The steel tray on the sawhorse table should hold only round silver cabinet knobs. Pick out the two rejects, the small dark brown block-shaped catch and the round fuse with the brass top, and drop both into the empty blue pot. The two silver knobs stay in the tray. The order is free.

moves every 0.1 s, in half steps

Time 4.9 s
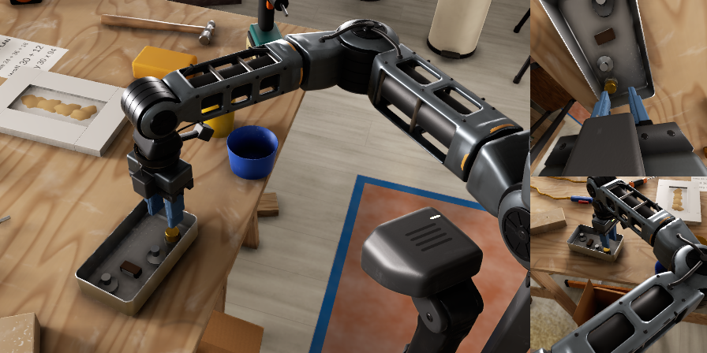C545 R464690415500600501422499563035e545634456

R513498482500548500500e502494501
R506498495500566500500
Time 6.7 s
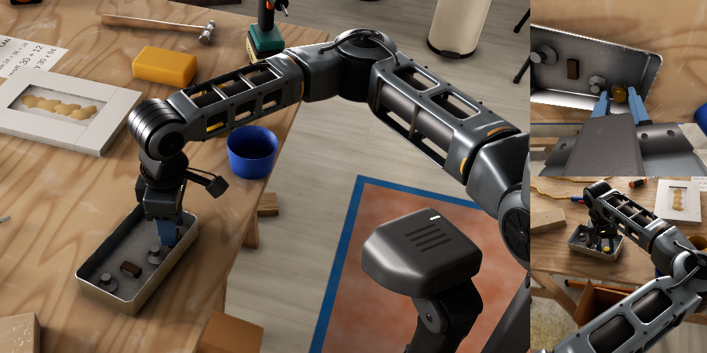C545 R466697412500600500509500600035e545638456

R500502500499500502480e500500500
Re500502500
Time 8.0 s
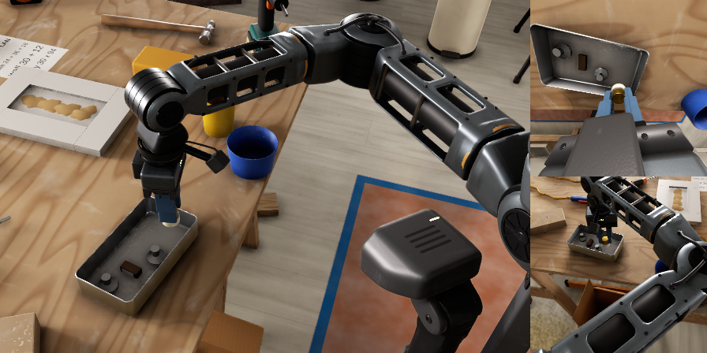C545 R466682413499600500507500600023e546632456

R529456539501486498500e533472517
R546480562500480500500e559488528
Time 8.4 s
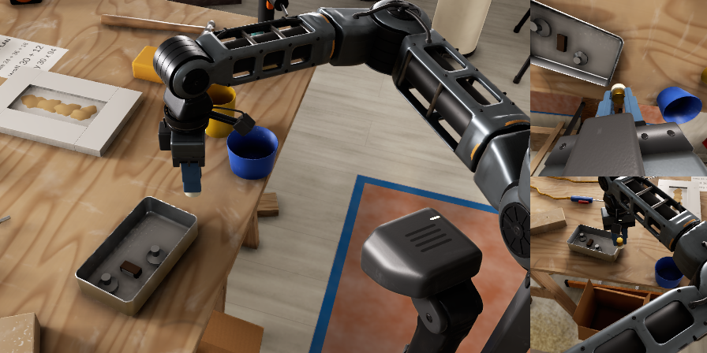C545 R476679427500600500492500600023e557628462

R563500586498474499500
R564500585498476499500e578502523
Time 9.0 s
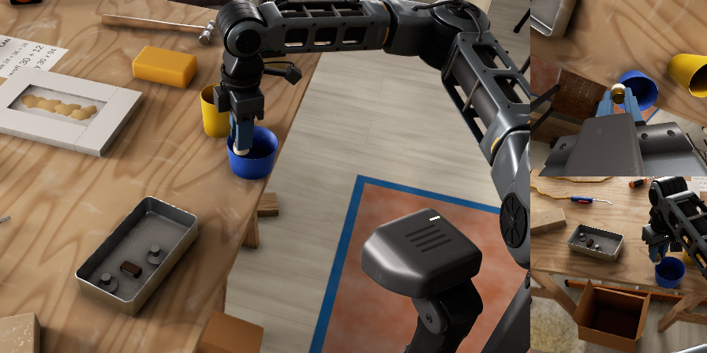C545 R496679455500600500464500593023e583631468

R547496565501476498500e554502505
R539500549500478500500e540502503
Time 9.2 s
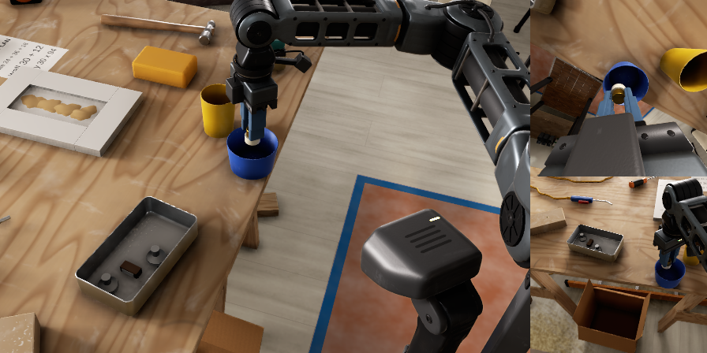C545 R500680460500600500458500591023e589631469

R528496536500482500500
R514498518500490500500
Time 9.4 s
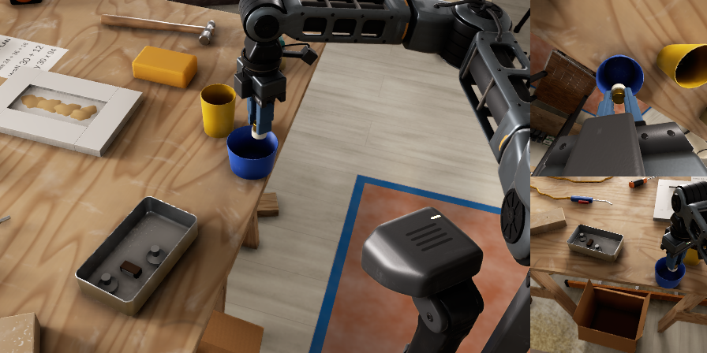C545 R503680465500600500451500587023e592631469

R506496505
hold
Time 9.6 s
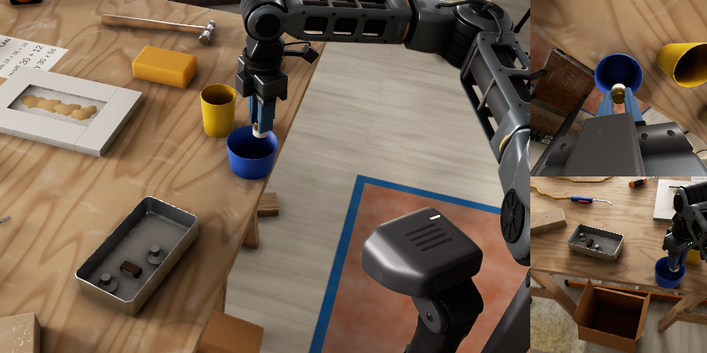C545 R503680465500600500450500587023e593631469

hold
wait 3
R498498496
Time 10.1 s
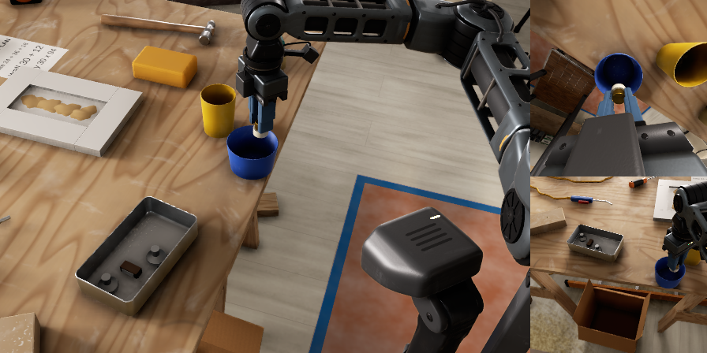C545 R503680465500600500450500587023e593631469

hold
hold
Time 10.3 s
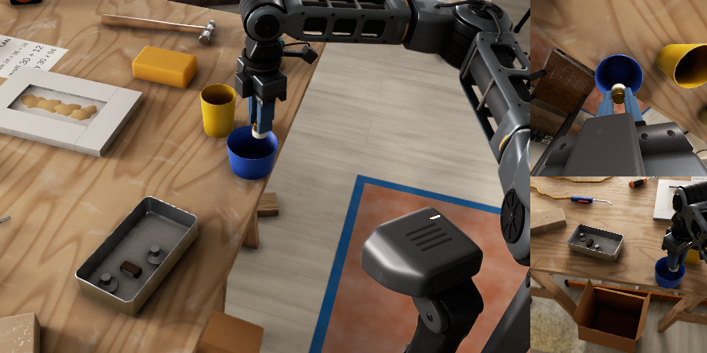C545 R503680465500600500450500587023e593631469

hold
R503524500
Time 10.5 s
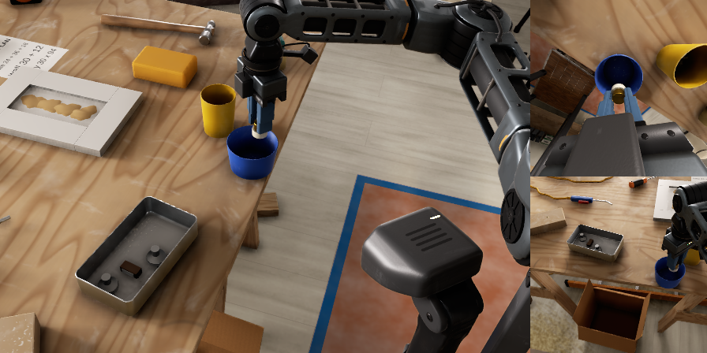C545 R503680465500600500450500587023e593631469

R502550501
R502564501
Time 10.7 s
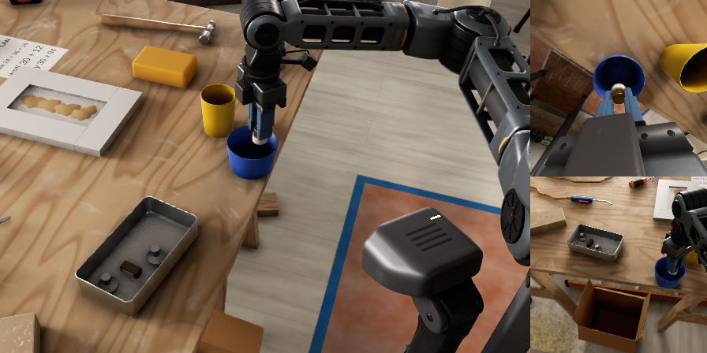C545 R503684465500600500450500587023e593635469

R501562498
R501546498e498522499
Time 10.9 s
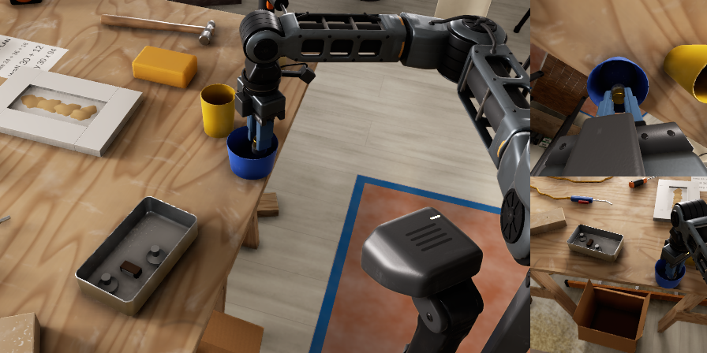C545 R503693466500600500451500587023e593639469

R501526498502498501510
R501510498502498501505
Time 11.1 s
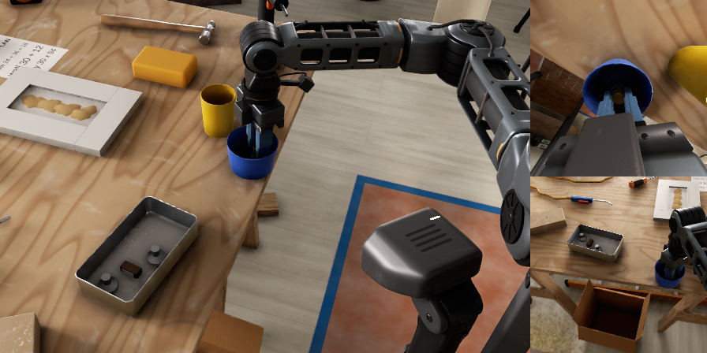C545 R503696466500600500450500587023e593640469

hold
hold
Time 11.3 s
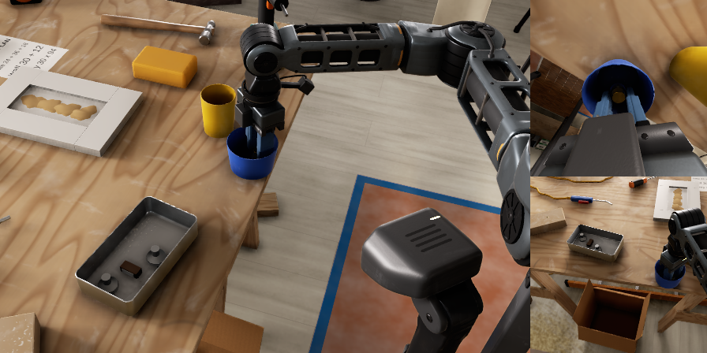C545 R503697465500600500450500586033e593641469

R501496498
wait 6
R503496500
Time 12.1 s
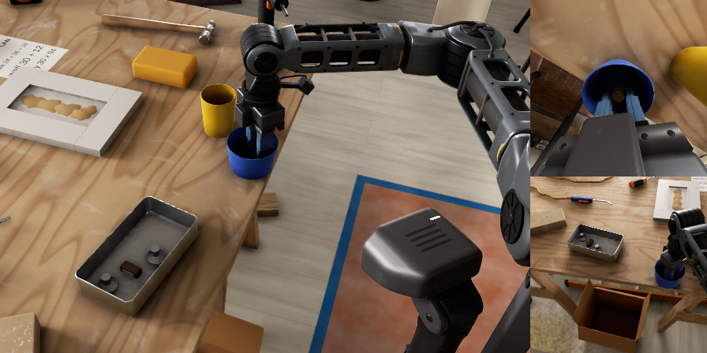C545 R503697465500600500450500586028e593641469

hold
hold
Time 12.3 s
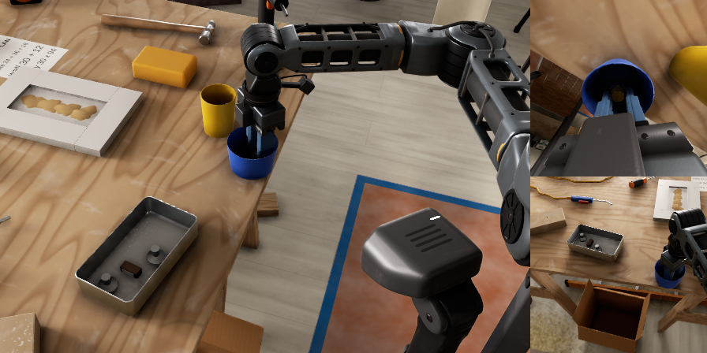C545 R503697466500600500450500586028e594641469

hold
R501468498
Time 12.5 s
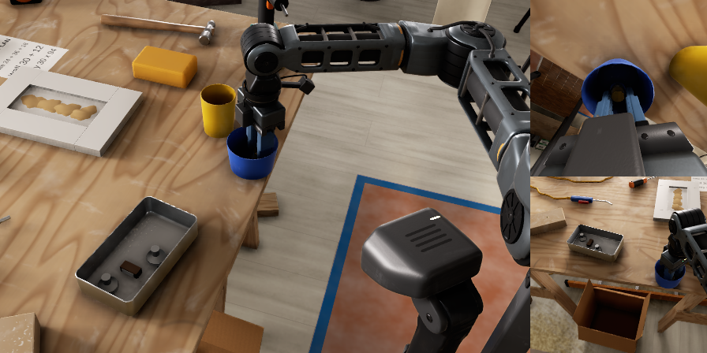C545 R503697466500600500450500586028e594641469

R498440496
R485424479500494500500
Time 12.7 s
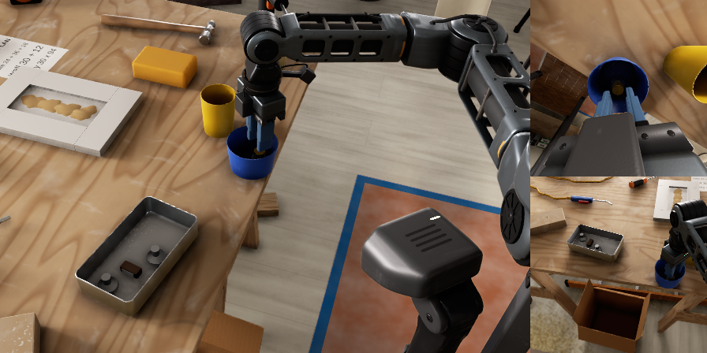C545 R503689465500600500450499586028e593638469

R468430456500488500522e460458500
R450454433500484500500e438470496
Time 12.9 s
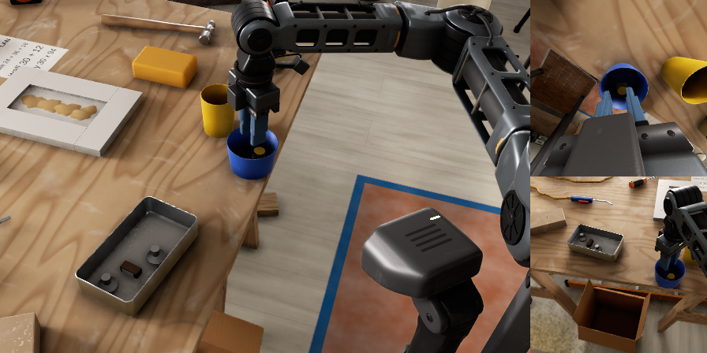C545 R498682460500600501445499583028e590633469

R439484418500482500500e426492492
R433502408500480500500e417502488
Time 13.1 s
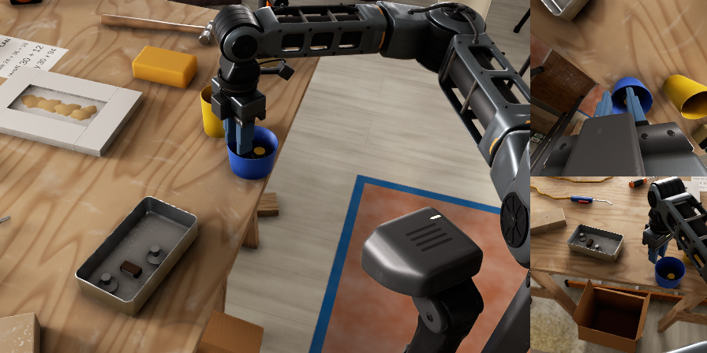C545 R491682451500600500439500579033e582632468

R433504406500480500500e412502485
R432502407500480500500e411502479
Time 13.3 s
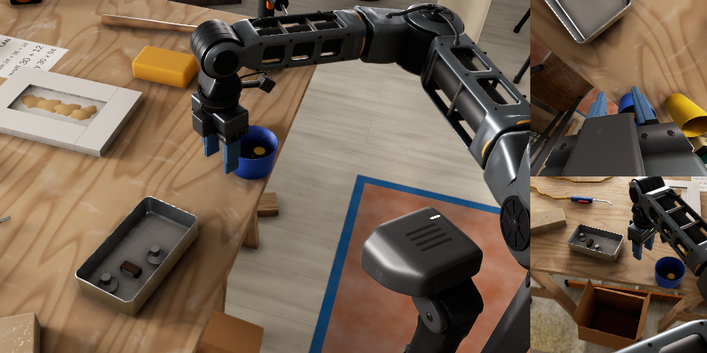C545 R484683440500600500433500575049e573632466

R433502408500480500500e412502475
R435502410500480500500e411500469
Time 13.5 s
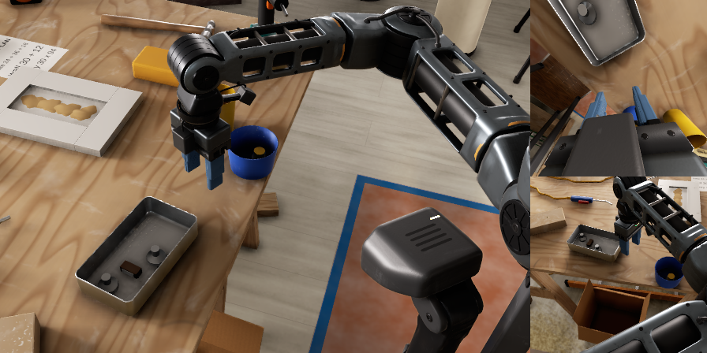C545 R477683431500600500428500569050e563632464

R433502408500480500500e412500465
R432502410500480500500e411502459
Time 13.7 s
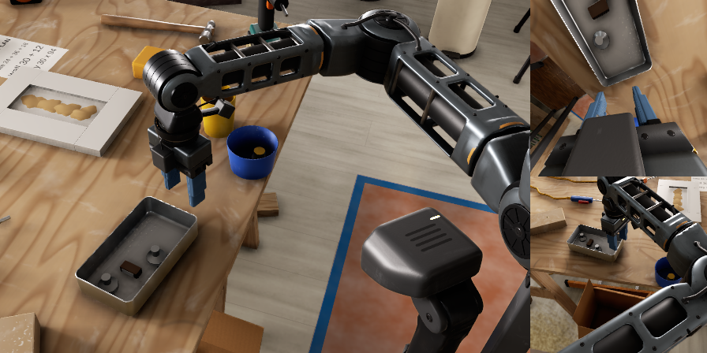C545 R469684421500600500423500564050e553632460

R432502410500480500500e410502453
R433502408499480502500e414502449
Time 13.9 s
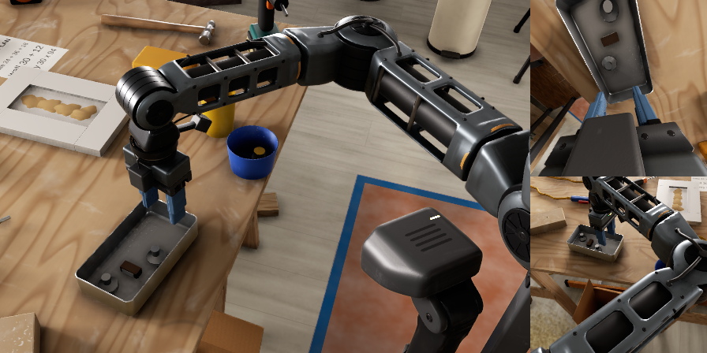C545 R462684412501600500418500558050e543632455

R437504414499480502500e420504446
R448518426500482500500e431510449
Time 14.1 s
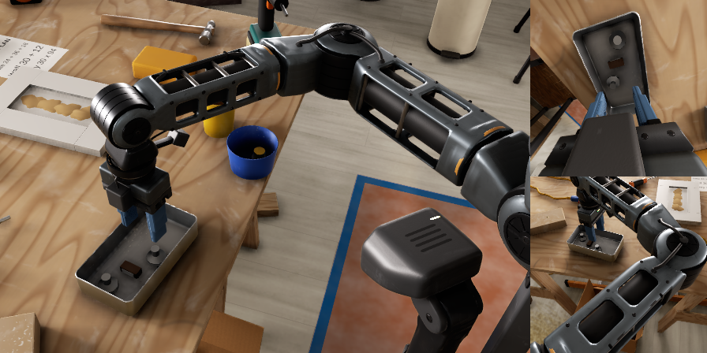C545 R455685402501600500414500552050e535632449

R462534444500486500500
R480540470499492502500
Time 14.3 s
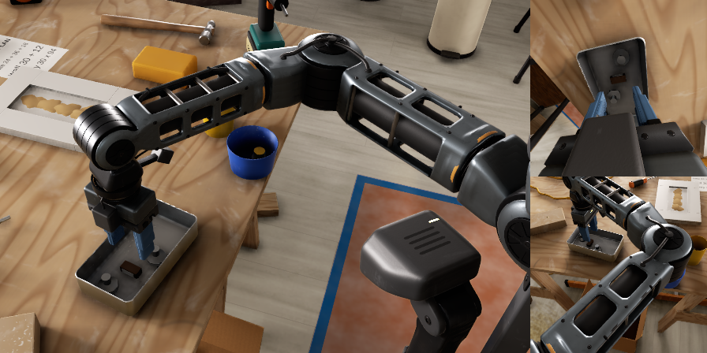C545 R451690397501600500412501548050e529634445

R496534489
R501520498
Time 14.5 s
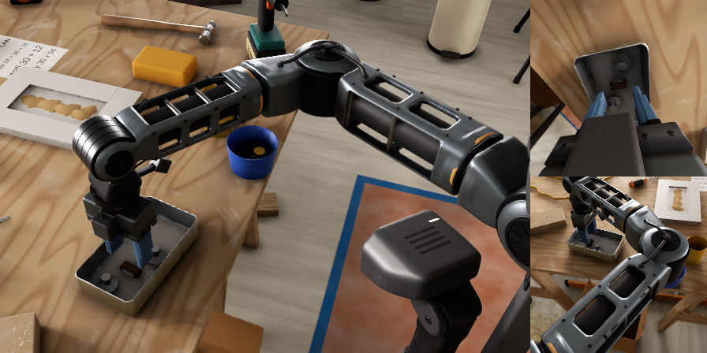C545 R451694397501600500412501547050e528637444

R503508500
hold
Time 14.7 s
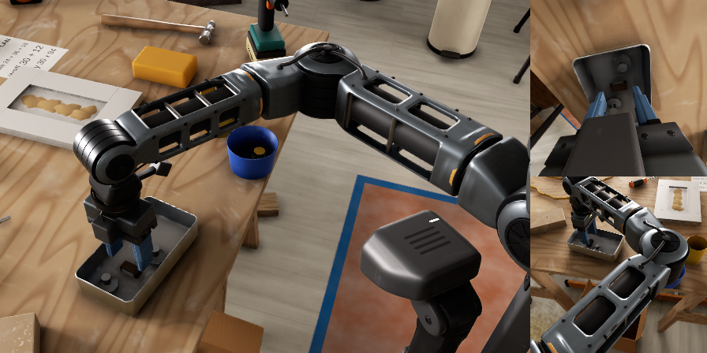C545 R451694397500600500412500547050e528638444

R502496501
hold
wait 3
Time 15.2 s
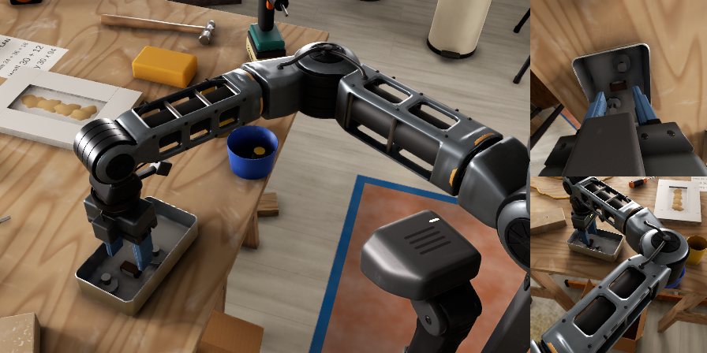C545 R451694397500600500412500548050e528638444

R501518498500498500500
R503538500
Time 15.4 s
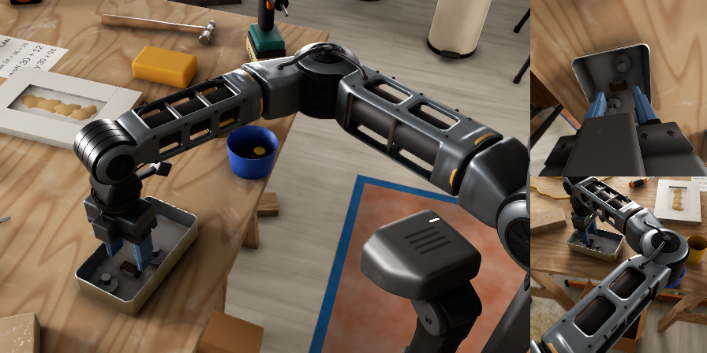C545 R451696397500600500412500547050e528639444

R503536500502498501500e501518498
R503520500502498501475e503508500
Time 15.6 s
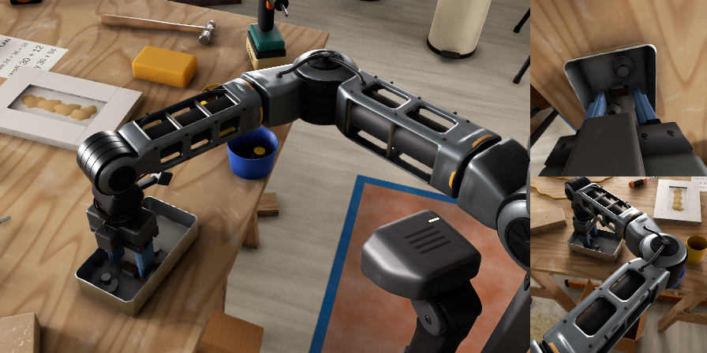C545 R451700397500600500412500547050e529641444

R501508498e498500499
Re498502499
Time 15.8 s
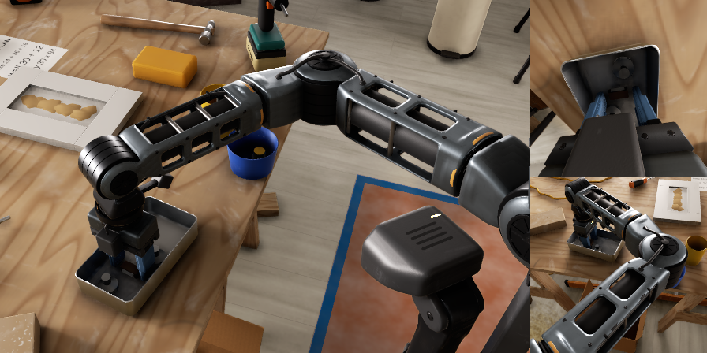C545 R451702397500600500411500546050e529641444

hold
hold
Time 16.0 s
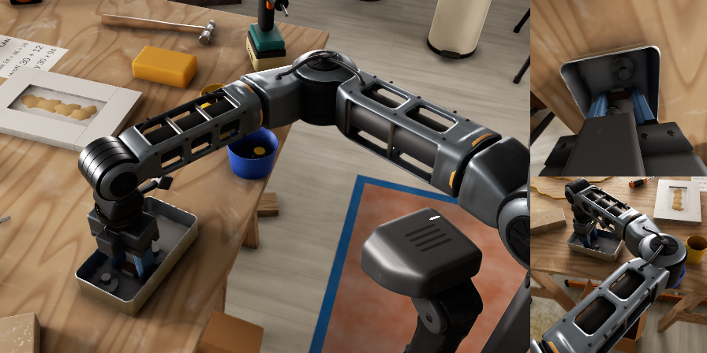C545 R451702397500600500411500546040e528641443

hold
hold
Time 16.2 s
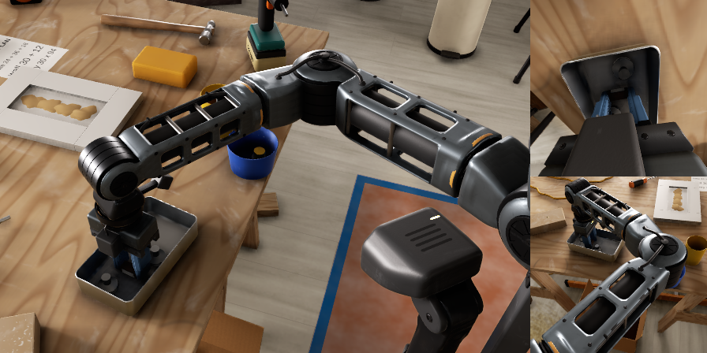C545 R451702397500600500411500546033e529641444

hold
hold
R503476500500500500490
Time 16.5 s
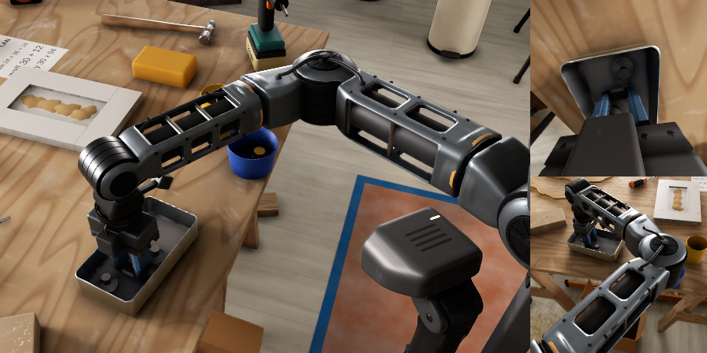C545 R451702397500600500411500546032e529641444

R503452500
R502426504
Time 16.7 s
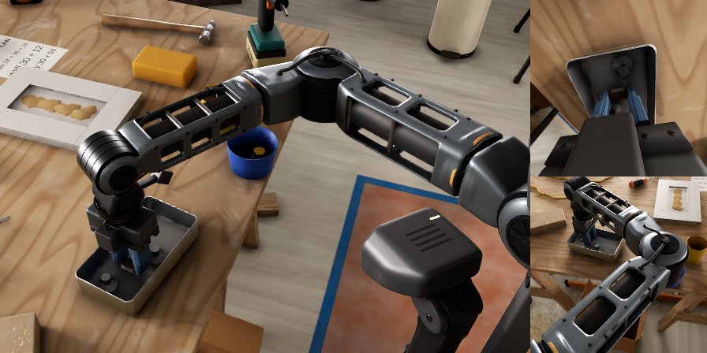C545 R451697397500600500411500546032e529639444

R507414510
R527426535500504500500e527460525
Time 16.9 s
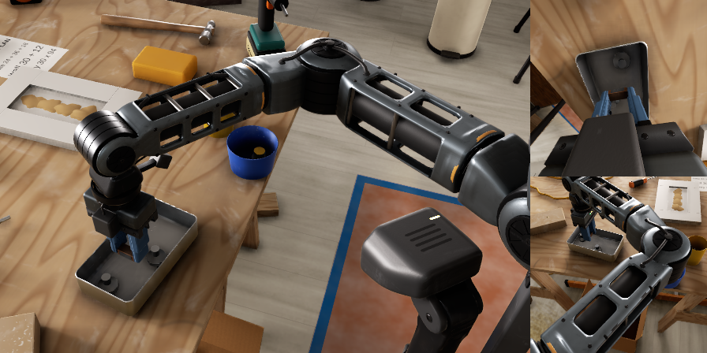C545 R452689398500600500411500546032e529635445

R546450562500508500500e555470543
R558476580498512499500e568490550
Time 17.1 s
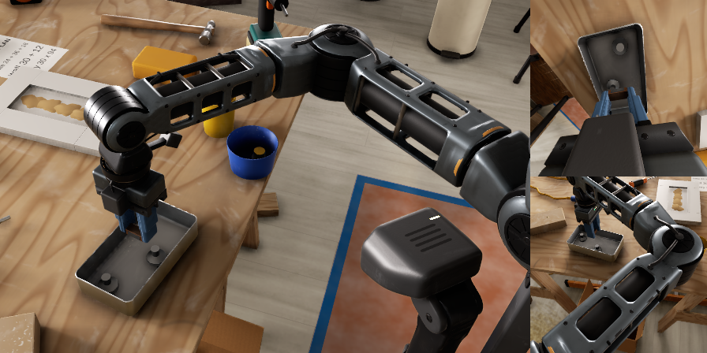C545 R456683404499600501413499549032e535631449

R563492584498514499500e573502549
R564498585500516500500e582500548
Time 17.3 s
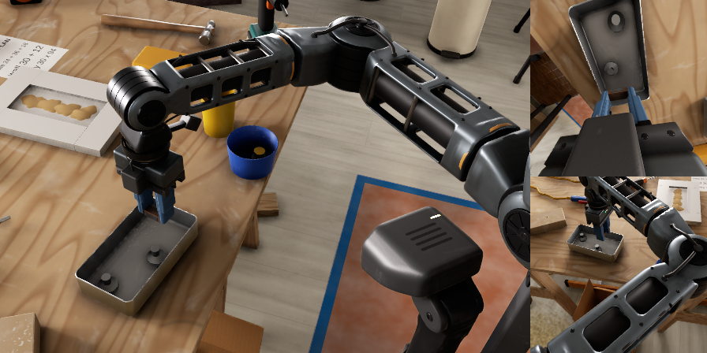C545 R463683413500600500415500553032e543632455

R563500584500514500500
R564498585500514500500
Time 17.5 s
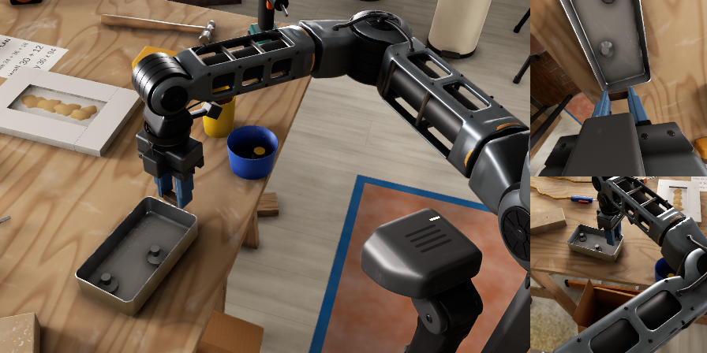C545 R469683422500600500418500557032e552632459

R563498586500516500500
R563500584501516498500e579500528
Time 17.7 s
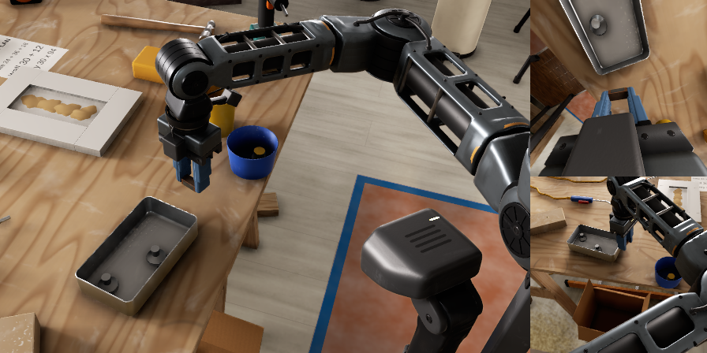C545 R476683432499600500422500562032e561633463

R563500584501514498500e575496523
R564498585500514500500e579496521
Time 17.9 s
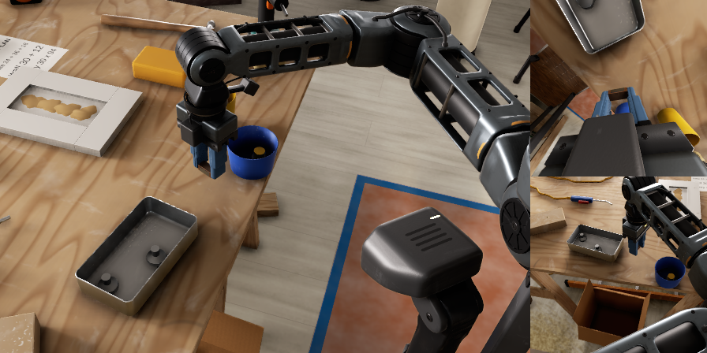C545 R482683441500600500425500566032e569632466

R563498584500516500500
R557496577500516500500
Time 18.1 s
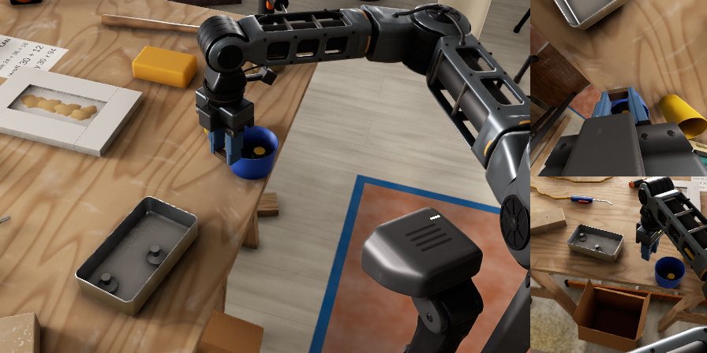C545 R487684448500600500428500569032e578633467

R548498566500514500500
R537498547501512498500
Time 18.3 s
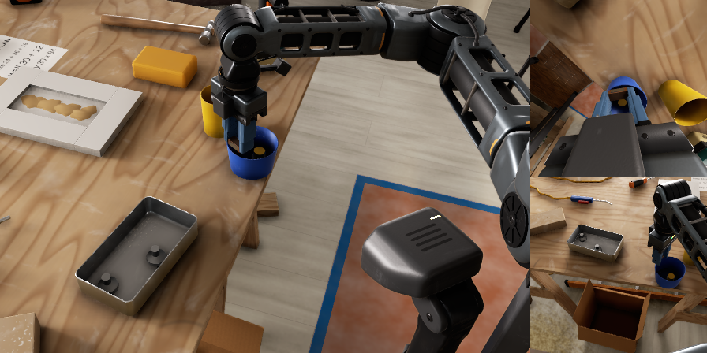C545 R494684458500600500433500574032e584634468

R527498535501510498500
R514498518500506500500
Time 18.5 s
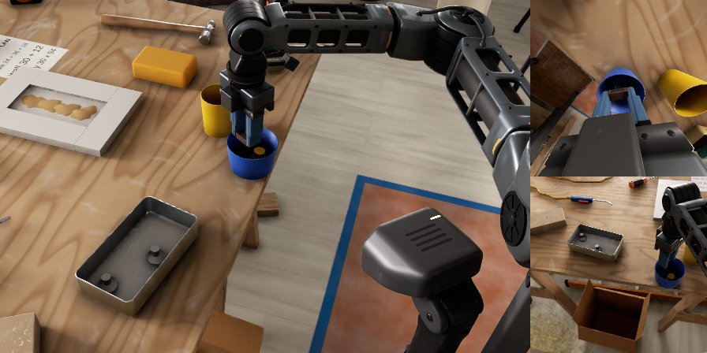C545 R497684462500600500436500577032e587634469

R508496506
hold
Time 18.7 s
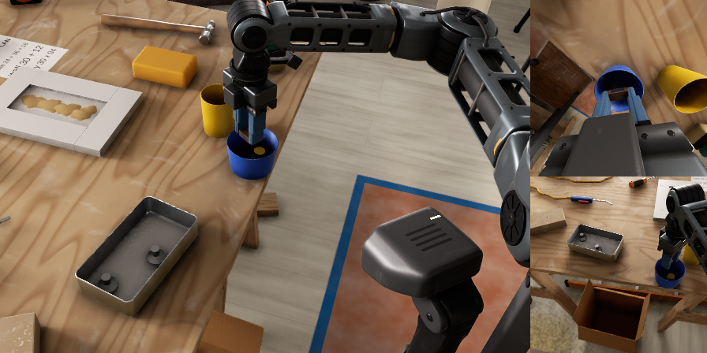C545 R498684463500600500437500577032e588634469

hold
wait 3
R500498497
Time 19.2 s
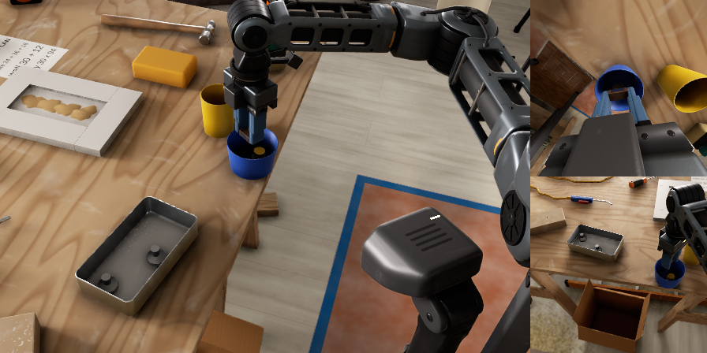C545 R498684463500600500437500577032e588634469

hold
hold
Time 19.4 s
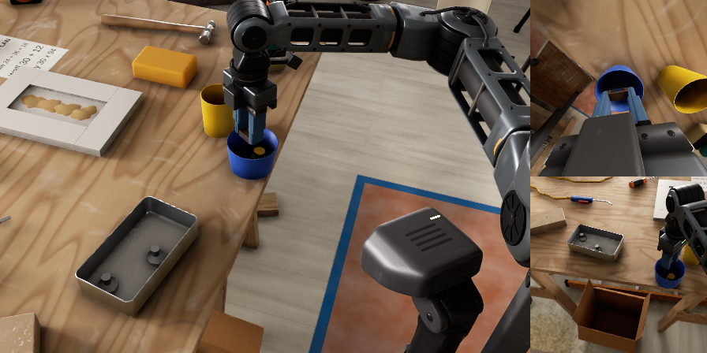C545 R498684463500600500436500577032e588634469

hold
R502516497e500502500
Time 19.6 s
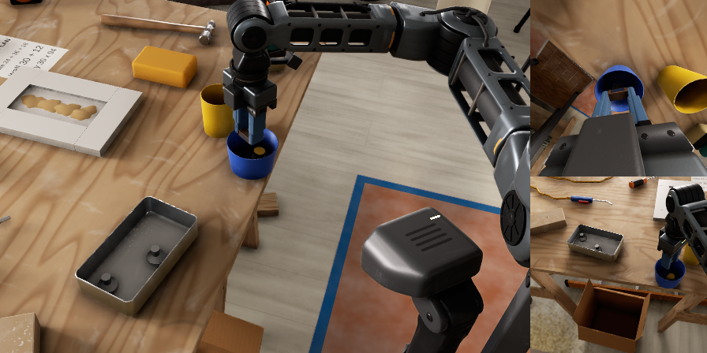C545 R498684463500600500436500577032e588634469

R501538496
R502548497
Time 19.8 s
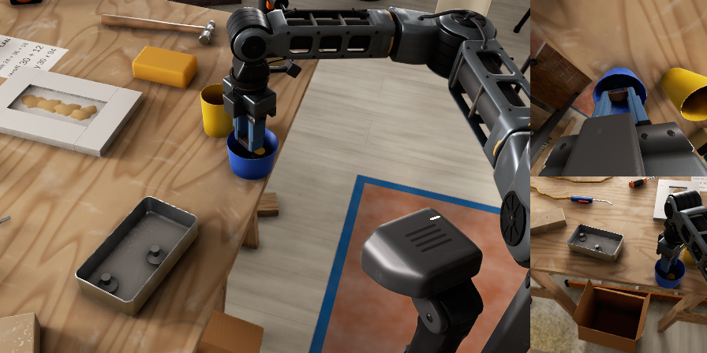C545 R498690462500600500436501577032e588635469

R502546497502502501500
R501532498
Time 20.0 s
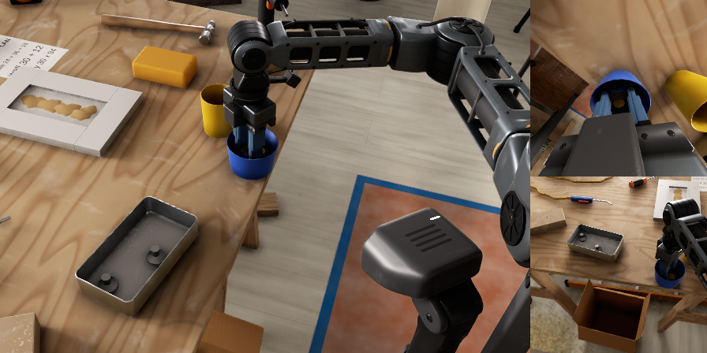C545 R498695462500600500437500578032e588639469

R501520498500500500510
R501508498500500500505
